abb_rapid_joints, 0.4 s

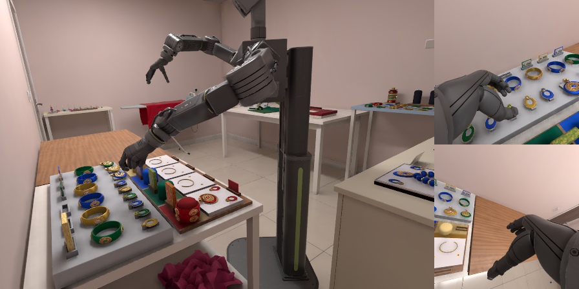R joints 127 47 -113 112 81 -69 67, 531 -164 375, 0 0 -100, 100 0 0, 81, tips 13 -10 103, 18 89 104, 3 90 105, -11 90 102, -24 88 86. L joints 42 77 -70 113 20 -41 111, 512 342 111, 31 -35 -88, -83 -56 -6, 31, tips 13 -17 104, 20 -61 105, 6 -62 105, -9 -34 54, -18 -33 49. Torso joints 812. Base. Camera 212 1087 378, 3 -96 -27, -100 -2 -5
T_ROB_R: MoveAbsJ [127.1,46.7,-113.1,112.2,80.9,-68.7,67.2], vmax, fine, tool0;
T_ROB_R: g_MoveTo 80.6;
T_ROB_R: Set_thumb [12.5,-10.3,103.3];
T_ROB_R: Set_index [17.8,89.0,104.3];
T_ROB_R: Set_middle [3.3,89.6,105.3];
T_ROB_R: Set_ring [-10.6,89.9,102.2];
T_ROB_R: Set_little [-23.7,87.8,85.8];
T_ROB_L: MoveAbsJ [42.2,77.2,-70.2,113.3,19.9,-41.3,110.8], vmax, fine, tool0;
T_ROB_L: g_MoveTo 31.3;
T_ROB_L: Set_thumb [12.7,-17.3,104.3];
T_ROB_L: Set_index [19.6,-60.7,105.2];
T_ROB_L: Set_middle [5.5,-61.7,105.3];
T_ROB_L: Set_ring [-8.6,-34.0,54.3];
T_ROB_L: Set_little [-18.1,-32.5,49.5];
Set_torso [811.8];
Set_base [0.0,0.0,0.0];

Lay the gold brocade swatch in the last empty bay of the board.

T_ROB_L: MoveAbsJ [46.7,80.2,-71.6,94.9,42.5,-24.3,87.4], vmax, fine, tool0;
T_ROB_L: g_MoveTo 31.4;
T_ROB_L: Set_thumb [12.8,-16.8,103.9];
T_ROB_L: Set_index [19.6,-61.1,105.2];
T_ROB_L: Set_ring [-8.7,-34.0,55.6];
T_ROB_L: Set_little [-18.1,-32.6,50.2];
Set_base [0.0,0.2,0.0];
